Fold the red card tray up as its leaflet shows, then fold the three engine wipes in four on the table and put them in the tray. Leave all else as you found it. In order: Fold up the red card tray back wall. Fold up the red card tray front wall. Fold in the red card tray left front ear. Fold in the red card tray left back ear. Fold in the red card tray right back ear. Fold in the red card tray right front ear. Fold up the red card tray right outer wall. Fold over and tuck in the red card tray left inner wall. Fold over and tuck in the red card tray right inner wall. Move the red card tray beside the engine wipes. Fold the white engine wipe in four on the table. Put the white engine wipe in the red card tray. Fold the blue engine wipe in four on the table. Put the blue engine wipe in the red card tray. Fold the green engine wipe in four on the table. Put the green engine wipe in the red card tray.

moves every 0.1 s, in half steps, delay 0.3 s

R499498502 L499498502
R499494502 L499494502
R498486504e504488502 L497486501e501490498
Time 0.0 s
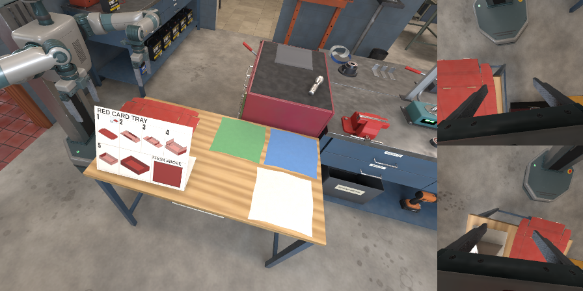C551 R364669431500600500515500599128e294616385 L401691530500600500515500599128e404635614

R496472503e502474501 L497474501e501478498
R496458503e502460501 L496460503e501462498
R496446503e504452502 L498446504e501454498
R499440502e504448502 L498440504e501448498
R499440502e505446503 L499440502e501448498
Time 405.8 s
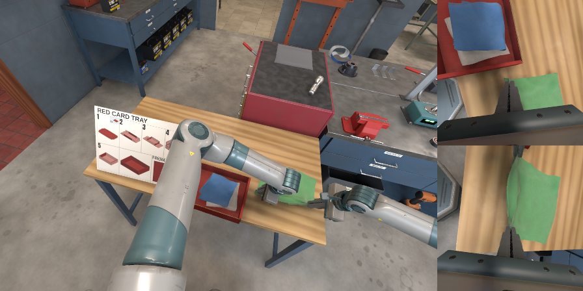C551 R614709341488595528528476593003e678622262 L560709355492596528535476591002e488612343

hold
hold
hold
hold
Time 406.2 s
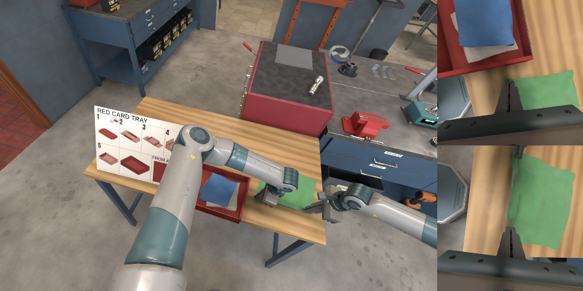C551 R613713339485597519529486595003e676623264 L560713352490598519535486593002e488615343

hold
L499500502
hold
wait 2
R497504496490500502510 L497504496492498503510
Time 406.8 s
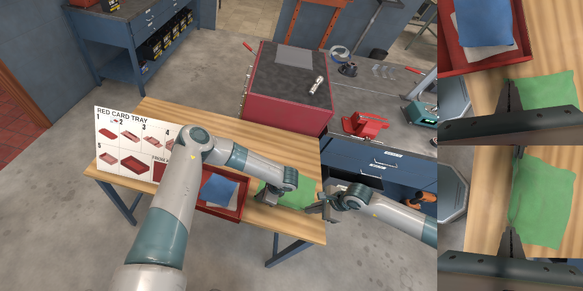C551 R613713338485597519529486595003e676623264 L560713353490598518535486593002e488615343

R496508494480500504523 L496506494482496505520
R493508488478502505500 L494508489478496505500e512512497
R491502481480504504520 L492504483480498506536e508508497
R488500474488506503500 L490504475e503502499
R488498470495506502518 L488502474495500502533
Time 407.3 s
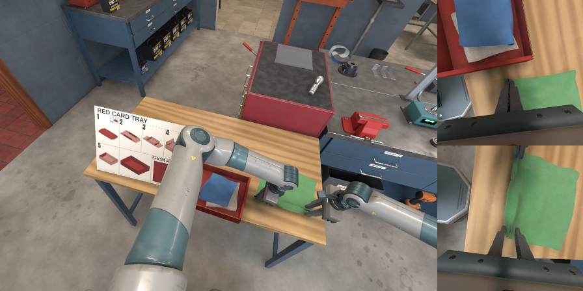C551 R613714338483598513529493595026e674623266 L560714352488598513534492594002e489616343

R488498470497506501500 L488502474
R489494473500506500500 L489498477
R493476481500506500500 L492480485500502500500
R499454493500506500492e508470497 L497460496500504500500
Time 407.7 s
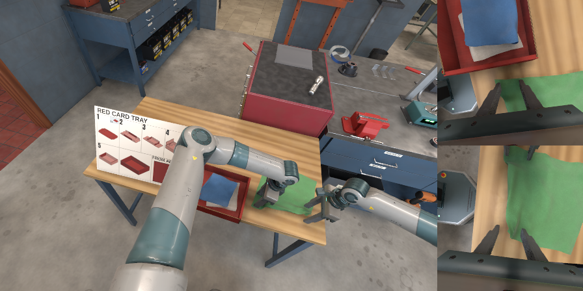C551 R611714334482598506532500595064e675624266 L559714349486599505534500594052e489616343

R515434516500506500500e505458504 L511440527500504500500
R529428538500504500497e499458511 L525434556500504500500
R542444557 L536446583500504500500
R545464568500502500500 L542462595
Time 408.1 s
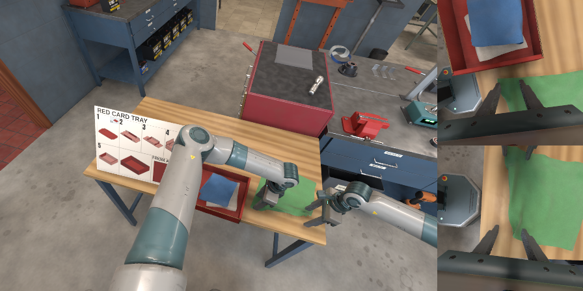C551 R610710331482598507536500593056e676620265 L558710347486599506535500594052e488612343

R540492565 L539488591
R533510553 L532506577
R519516531 L519512549
R507508514501500498500
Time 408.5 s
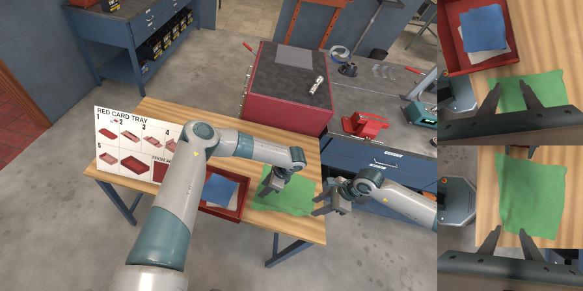C551 R617701341482598507537500593052e675616267 L564702361486599505537500593052e495610342

hold
hold
hold
hold
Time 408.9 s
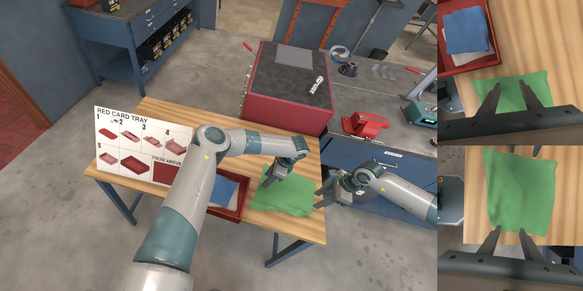C551 R621704347482598507537500593052e673617269 L568704369486599505537501593052e499612341

R495518497500502500500 L496518505500502500500
R493536497500504500500 L492536507
R493548497 L492550507500504500500e516532494
R494546499 L496546505500502500500
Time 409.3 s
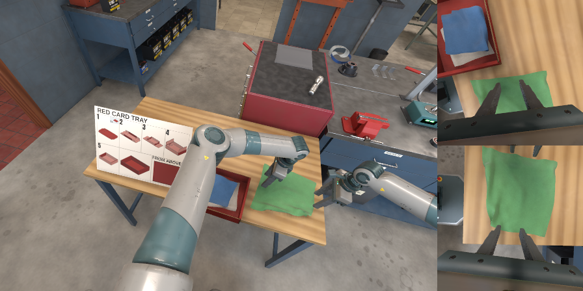C551 R621704347482598507537500593052e673618269 L568704369486599506537500593052e499612341

R496534498 L498536499
R497524496 L499524497
R498514499 L499514497
R498508499 L498508499
